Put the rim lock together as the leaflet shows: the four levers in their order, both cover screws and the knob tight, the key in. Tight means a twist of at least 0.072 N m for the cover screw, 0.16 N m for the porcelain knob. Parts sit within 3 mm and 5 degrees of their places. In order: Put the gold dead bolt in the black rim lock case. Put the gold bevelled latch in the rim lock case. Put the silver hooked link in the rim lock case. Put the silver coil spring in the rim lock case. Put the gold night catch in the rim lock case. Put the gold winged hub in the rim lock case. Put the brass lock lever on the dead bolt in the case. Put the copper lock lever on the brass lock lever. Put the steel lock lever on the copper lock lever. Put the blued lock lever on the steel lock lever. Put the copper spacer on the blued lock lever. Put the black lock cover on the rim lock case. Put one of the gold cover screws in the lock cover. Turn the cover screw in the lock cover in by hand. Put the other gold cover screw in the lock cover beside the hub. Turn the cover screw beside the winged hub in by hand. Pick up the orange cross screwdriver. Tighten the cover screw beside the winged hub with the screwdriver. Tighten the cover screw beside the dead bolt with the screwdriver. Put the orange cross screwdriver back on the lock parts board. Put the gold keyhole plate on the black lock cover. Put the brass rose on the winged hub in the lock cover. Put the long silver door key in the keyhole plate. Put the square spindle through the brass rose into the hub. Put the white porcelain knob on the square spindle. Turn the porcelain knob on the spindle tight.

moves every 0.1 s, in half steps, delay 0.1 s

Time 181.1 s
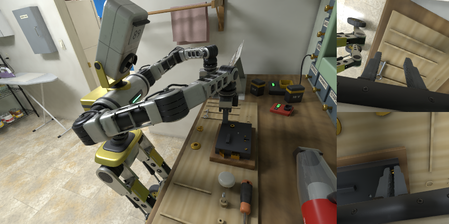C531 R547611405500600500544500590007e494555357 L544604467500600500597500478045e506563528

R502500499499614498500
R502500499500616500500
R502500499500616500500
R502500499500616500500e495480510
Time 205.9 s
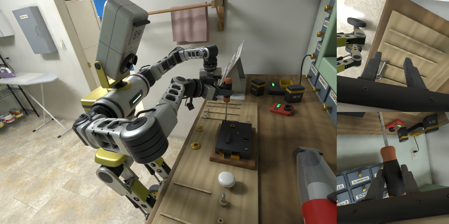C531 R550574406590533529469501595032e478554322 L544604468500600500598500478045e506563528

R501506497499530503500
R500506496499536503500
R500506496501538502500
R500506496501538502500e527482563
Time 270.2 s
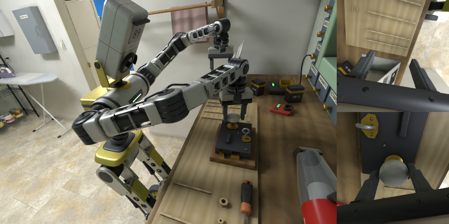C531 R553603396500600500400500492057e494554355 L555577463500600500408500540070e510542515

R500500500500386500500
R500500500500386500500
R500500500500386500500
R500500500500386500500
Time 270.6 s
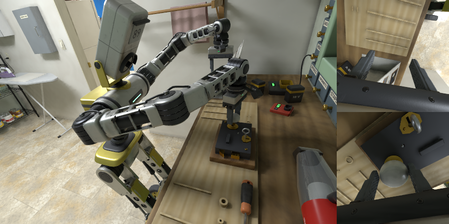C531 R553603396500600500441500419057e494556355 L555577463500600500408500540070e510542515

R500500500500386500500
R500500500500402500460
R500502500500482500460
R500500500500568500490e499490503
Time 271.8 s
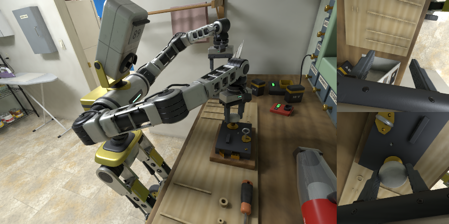C531 R552603396500600499402500479050e494554355 L555577463500600500408500540070e510542515

R502500506501616497500
R504500505501614497500
R504500505501614497500e496486501
R503500503501616497500
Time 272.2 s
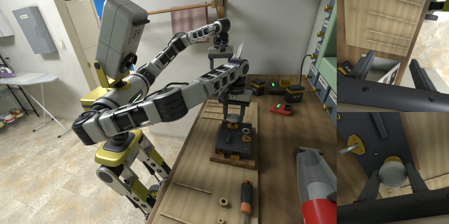C531 R552603396499600499421500561050e493553356 L555577463500600500408500540070e510542515

R503502503501616497500
R505502502501616497500
R505500502499616498500
R505500502499616498500
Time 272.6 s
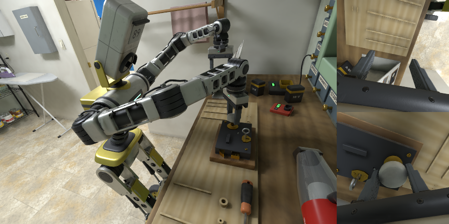C531 R552603396499600500496500600050e493551356 L555577463500600500408500540070e510542515

R505502502501616497500
R504502500501616497500
R504500500501616497500
R504502500499616498500
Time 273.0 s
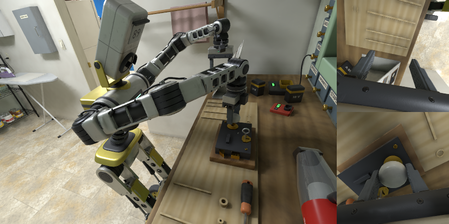C531 R552603396499600500574501567050e492549357 L555577463500600500408500540070e510542515

R504502500499616498500e495482508
R504502500499616498500
R504500500499616498500
R504500499499608498500
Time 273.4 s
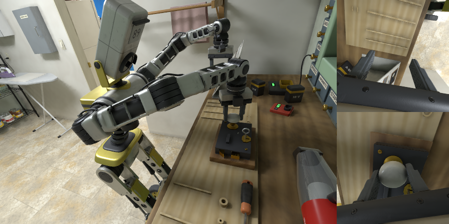C531 R552603396499600500599501486050e491546358 L555577463500600500408500540070e510542515

R502500499499566498500
R502500499499524498500
hold
hold
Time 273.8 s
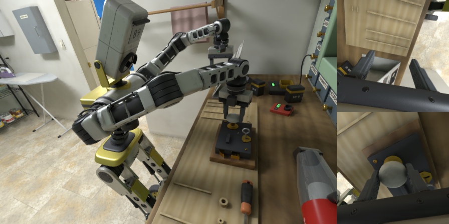C531 R552603396500600500579500439050e491544359 L555577463500600500408500540070e510542515

R502500499499450498515
R502500499499402498507
R502500499500386500500
R500502500500386500500
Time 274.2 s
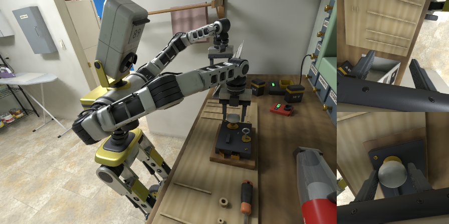C531 R553603396500600500596500471057e491545358 L555577463500600500408500540070e510542515

R500500500500386500500
R500500500500384500500
R500500500500384500500
R500500500500384500500
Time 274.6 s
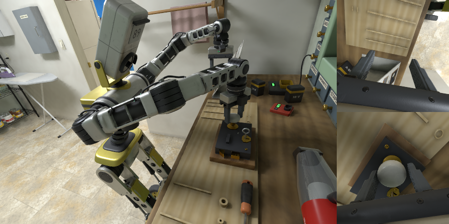C531 R553603396500600500584500554057e492548357 L555577463500600500408500540070e510542515

R500502500500384500500
R500502500500386500500
R500500500500386500500
R500500500500384500500
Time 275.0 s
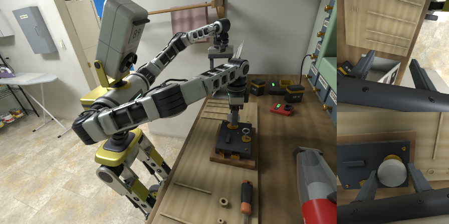C531 R553603396500600500513500599057e493551356 L555577463500600500408500540070e510542515

R500500500500384500500
R500500500500386500500
R500500500500386500500
R501500502500384500500
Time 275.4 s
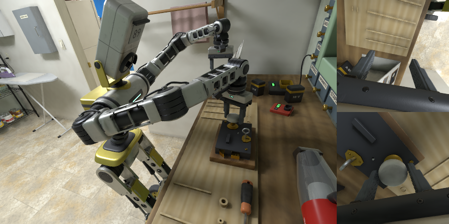C531 R553603396500600500432500574057e493553355 L555577463500600500408500540070e510542515

R500500500500384500500
R500500500500384500500
R500500500500386500500
R500500500500386500500
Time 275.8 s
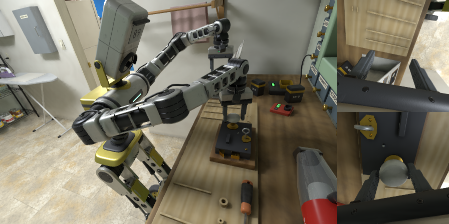C531 R553603396500600500400500495057e494555355 L555577463500600500408500540070e510542515

R500500500500384500500
R500500500500384500500
R500500500500384500500
R500500500500384500500
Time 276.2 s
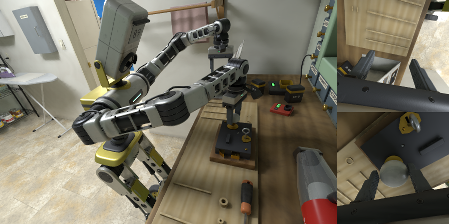C531 R553603396501600500439500420057e494556355 L555577463500600500408500540070e510542515

R500500500500386500500
R500500500500402500460
R500500500500482500460e498494501
R500500500498568501460
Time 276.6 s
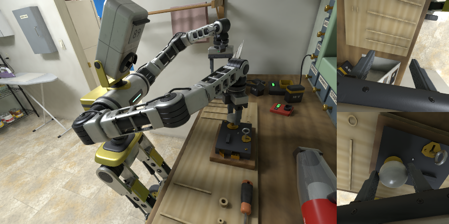C531 R553603396500600501517501401055e494558354 L555577463500600500408500540070e510542515

R500500500498608501490
R500500500500616500490
R501500502500616500490
R501500502500616500500
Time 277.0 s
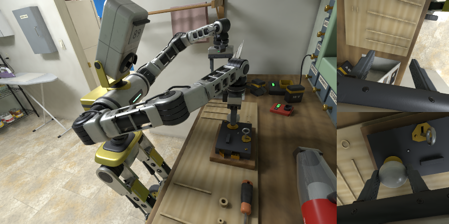C531 R553603396500600500453500412050e494556355 L555577463500600500408500540070e510542515

R501500502502616499500
R501500502501614497500
R501500504502614499500
R501500504502616499500
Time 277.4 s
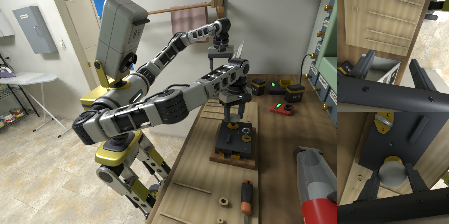C531 R552603396500600500402500479050e494555355 L555577463500600500408500540070e510542515

R501500504501616497500
R504502505501616497500e497486503
R504500505502616499500
R503500503501616497500
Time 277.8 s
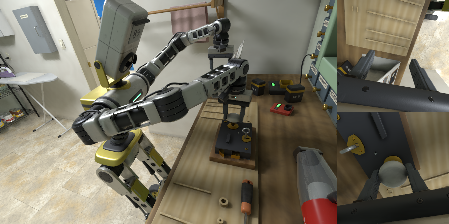C531 R552603396499600500422500562050e493553355 L555577463500600500408500540070e510542515

R503500503501616497500
R505500502501616497500
R505500502499614498500
R505500502499616498500
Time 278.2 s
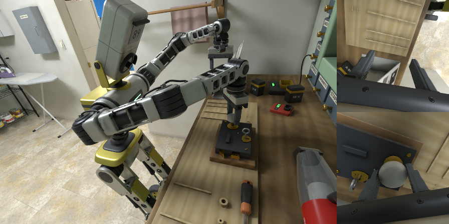C531 R552603396499600500487500599050e493551356 L555577463500600500408500540070e510542515

R505500502501616497500
R504500500501616497500
R504500500501616497500
R504502500499616498500
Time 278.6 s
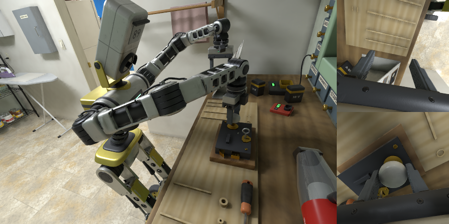C531 R552603396499600500575501566050e492549357 L555577463500600500408500540070e510542515

R504502500499616498500
R504500500499616498500e494482507
R504500500499616498500
R504500499499608498500
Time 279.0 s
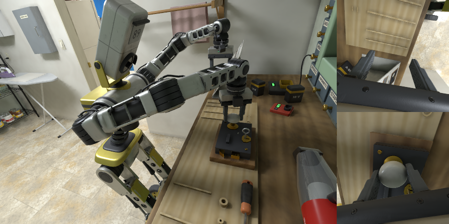C531 R552603396499600500599501485050e492547358 L555577463500600500408500540070e510542515

R502500499499566498500
R502500499499524498500
hold
hold
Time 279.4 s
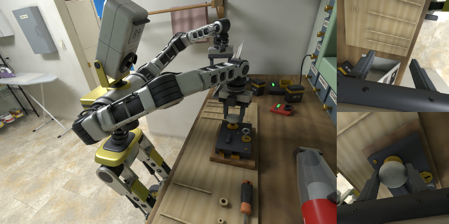C531 R552603396500600500579501438050e491545359 L555577463500600500408500540070e510542515

R502500499499450498514
R502500499499402498507
R502500499500386500500
R500502500500386500500
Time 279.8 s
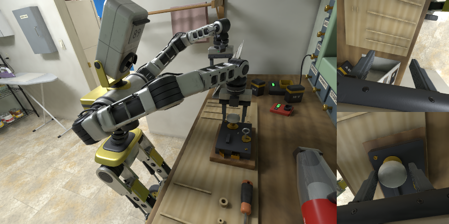C531 R553603396500600500595500470057e491546358 L555577463500600500408500540070e510542515

R500500500500384500500
R500500500500384500500
R500500500500384500500
R500500500500384500500
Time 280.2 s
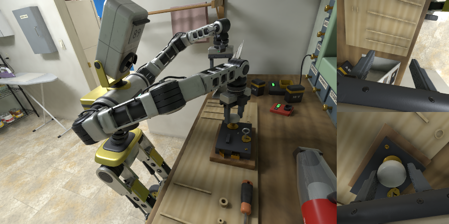C531 R553603396500600500584500554057e492549357 L555577463500600500408500540070e510542515

R500500500500386500500
R500500500500386500500
R500502500500384500500
R500502500502384499500
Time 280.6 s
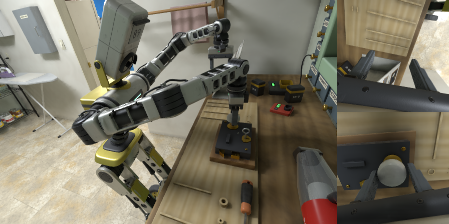C531 R553603396500600500524500597057e493551356 L555577463500600500408500540070e510542515

R500500500502384499500
R500498500500384500500
R500500500500384500500
R501500502500386500500
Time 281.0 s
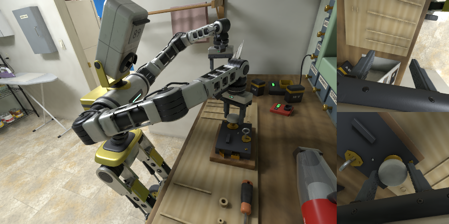C531 R553603396500600500432500574057e493553355 L555577463500600500408500540070e510542515

R500500500500386500500
R500500500500384500500
R500502500500384500500
R500500500500384500500e500502500
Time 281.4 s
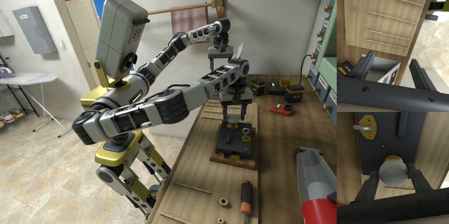C531 R553603396500600500400500496057e494555355 L555577463500600500408500540070e510542515

R500500500500384500500
R500500500500384500500
R500500500500386500500
R500500500500386500500
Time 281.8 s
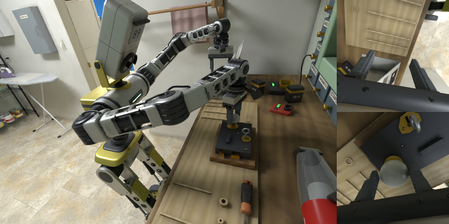C531 R553603396500600500440500420057e494556355 L555577463500600500408500540070e510542515

R500500500500384500500
R500500500500400500460
R500500500500482500460
R500502500500568500490
